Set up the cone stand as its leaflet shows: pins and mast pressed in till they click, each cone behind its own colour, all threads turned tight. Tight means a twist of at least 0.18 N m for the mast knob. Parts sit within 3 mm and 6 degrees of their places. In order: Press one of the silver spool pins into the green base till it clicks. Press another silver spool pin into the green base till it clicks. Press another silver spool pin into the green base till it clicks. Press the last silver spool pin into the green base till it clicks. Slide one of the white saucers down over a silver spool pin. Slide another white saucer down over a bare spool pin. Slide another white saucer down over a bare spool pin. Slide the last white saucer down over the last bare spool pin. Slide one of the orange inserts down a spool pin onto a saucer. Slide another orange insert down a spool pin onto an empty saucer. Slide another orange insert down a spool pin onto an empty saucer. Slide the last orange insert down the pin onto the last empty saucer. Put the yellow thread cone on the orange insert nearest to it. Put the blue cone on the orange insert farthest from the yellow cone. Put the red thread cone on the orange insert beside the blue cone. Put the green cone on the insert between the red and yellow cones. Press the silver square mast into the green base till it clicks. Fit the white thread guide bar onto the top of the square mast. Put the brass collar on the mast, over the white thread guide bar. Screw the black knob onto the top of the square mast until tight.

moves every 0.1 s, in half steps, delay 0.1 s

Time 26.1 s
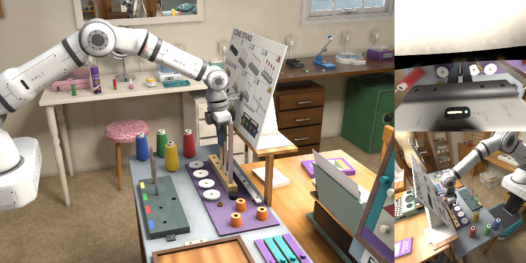C523 R520635539509600502524500403009e432541520

R489438488
R476458477
R457476454
R441486435
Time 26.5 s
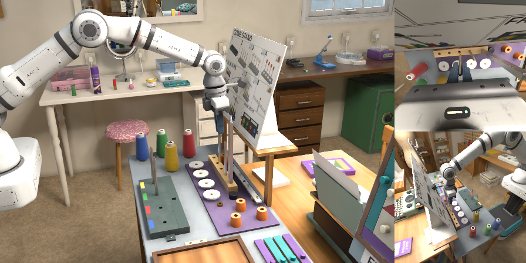C523 R518623536509600502524500403009e427533518

R430494425
R425502422
R425508422
R425508422
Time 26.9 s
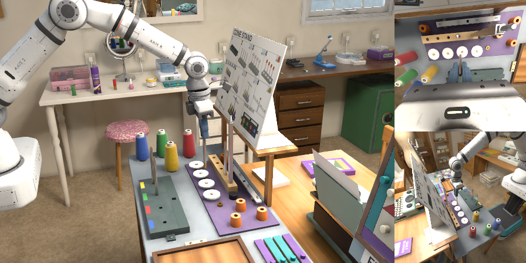C523 R503622521509600502524500403009e417520511

R427508422
R427508422
R425512422
R428516424
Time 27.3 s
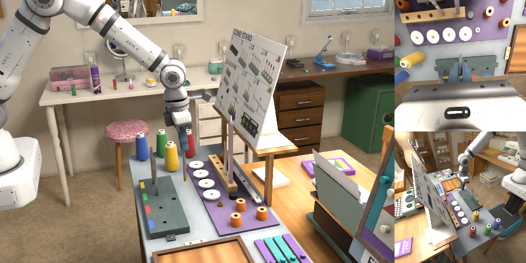C523 R487624504509600502524500403009e408511503

R436522432
R446526442
R465530463
R481528480
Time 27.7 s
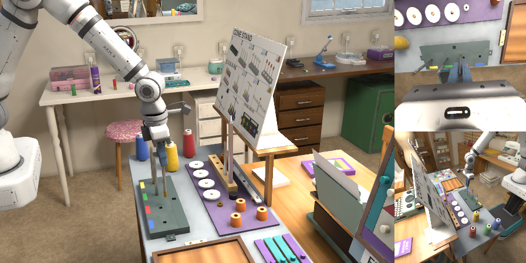C523 R473629490509600502524500403009e401507496

R492518493
hold
hold
hold
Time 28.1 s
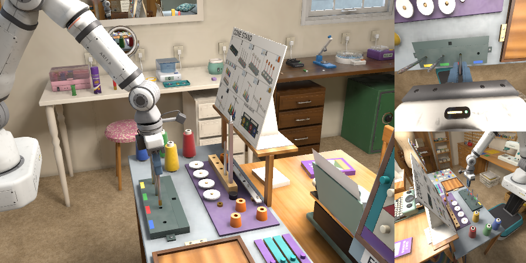C523 R470633487509600502524500403009e402508495

R502508500
R500514500
R500516500
R500514500
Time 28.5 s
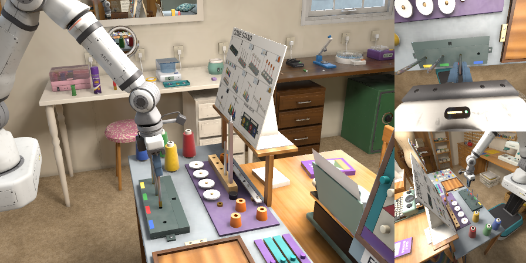C523 R470635487509600502524500403009e403508495

hold
R500502500
hold
hold
R500510500
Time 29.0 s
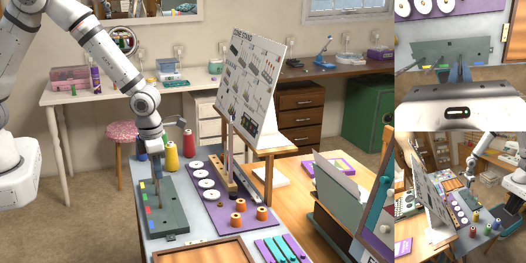C523 R470636487509600502524500403009e405509494

R500518500
R500524500
R500524500
R500522500
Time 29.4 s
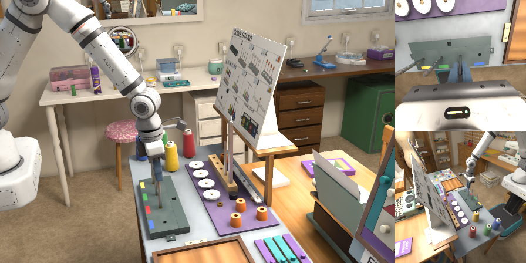C523 R470638487509600502524500403009e406510494

hold
hold
R500506500
R500500500
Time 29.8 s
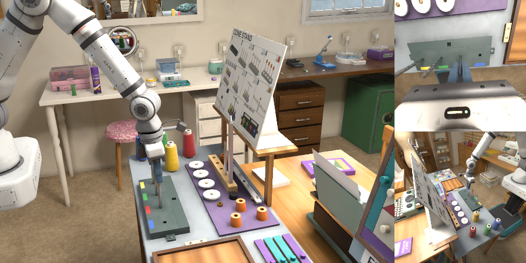C523 R470640487509600502524500403009e407511494

R500498500
hold
hold
R500498500500500500521
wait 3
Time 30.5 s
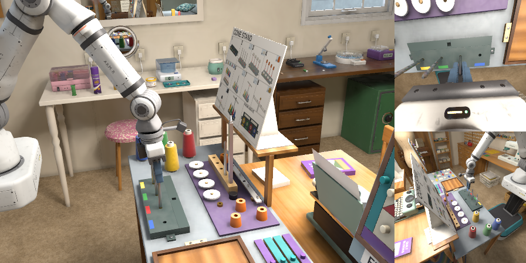C523 R471639487509600502524500403011e406511494

hold
hold
R498490500
R500474500
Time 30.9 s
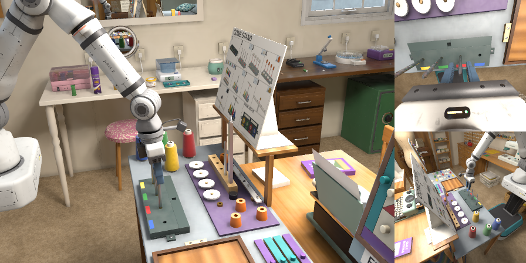C523 R471639487509600502524500403030e406510494

R500458498
R500446498
R503446505500502500500
R510450518500506498500
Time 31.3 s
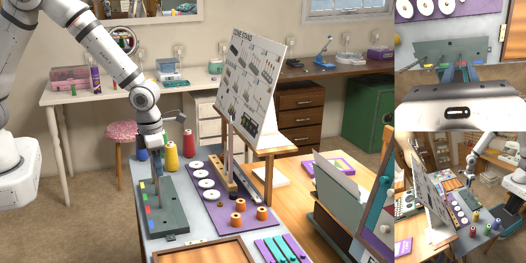C523 R470631487509600502524500403030e401507495

R525462539499512496500
R539472563499516494500
R550482579501520494500
R558490585501522494500
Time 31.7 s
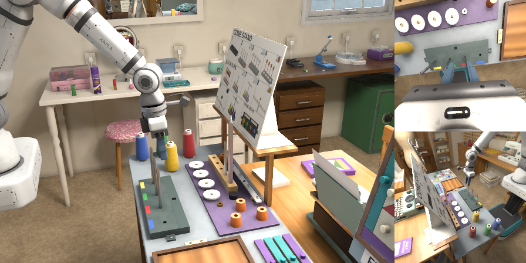C523 R476622495512599501516499401030e398505499

R565496582500522492500
R573496578500522492500
R581496568500522492500
R588496556500520492500
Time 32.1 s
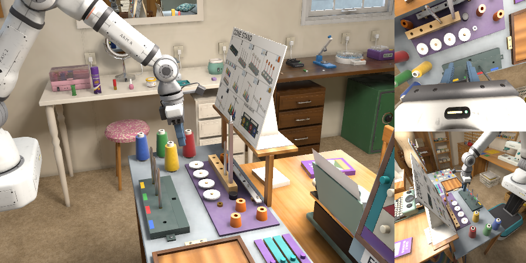C523 R490621513517599498499498400030e405509507

R594498545502520491500
R598498538502522491500
R592504529500520492500
R579514523501516494500
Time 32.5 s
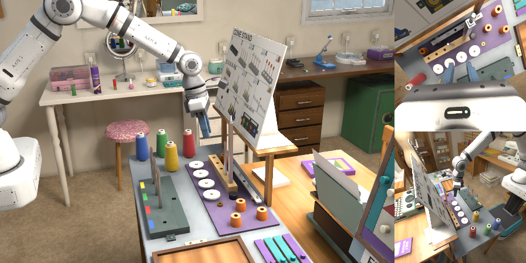C523 R510620523522598495483499402030e417520513

R557522516501514494500
R535528509499510494500
R515524503
R504512501502502498500
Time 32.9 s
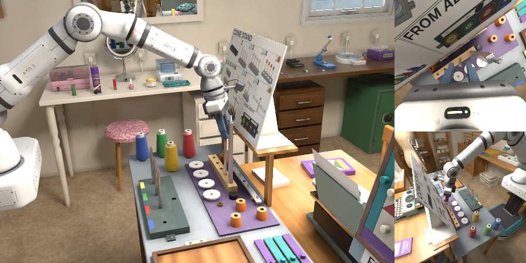C523 R524625527525597492472499404030e426532517

hold
R498498498500500500500
hold
hold
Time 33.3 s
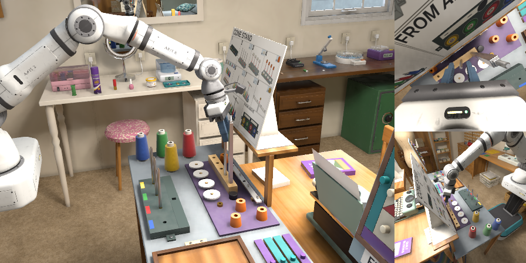C523 R524626527525596493471500404030e426532517

R500526500
R500552500
R500562500
R498550500
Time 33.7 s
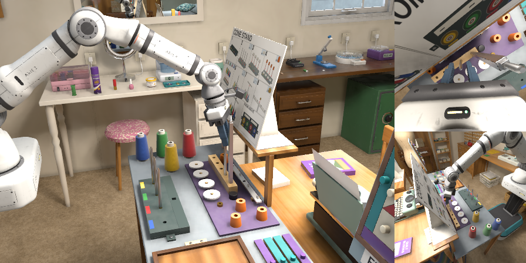C523 R524631527525596493471500404030e428534517

R498526500
R498508500
hold
hold
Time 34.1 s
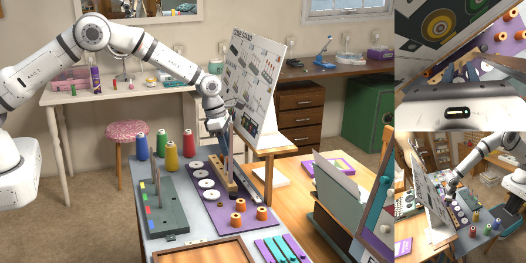C523 R524638527525596492471500404030e430537517

hold
hold
R500498500500500500470
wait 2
R500500498
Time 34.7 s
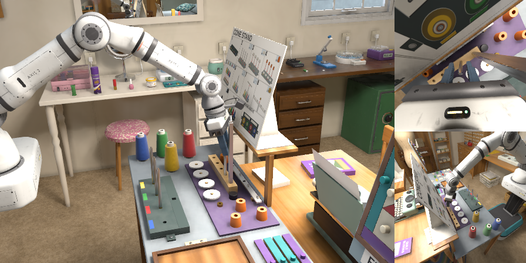C523 R524638527525596492471500404026e430537517

hold
hold
R500500500
hold
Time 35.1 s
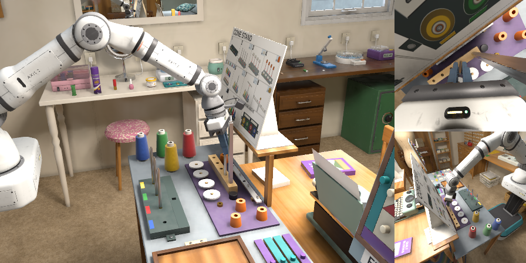C523 R524638527525596493471500404009e430537517

R500492500
R500478500
R500456500
R500436500
R493432495
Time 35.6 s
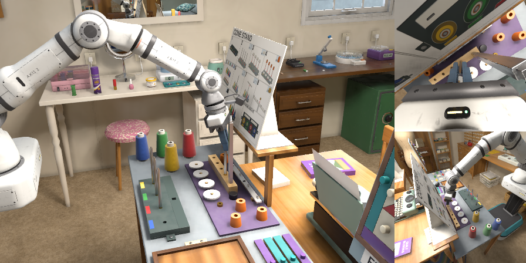C523 R524634527525596493471500404009e428535517

R481446490
R464466477500498500500
R442480462
R425490449500498500500
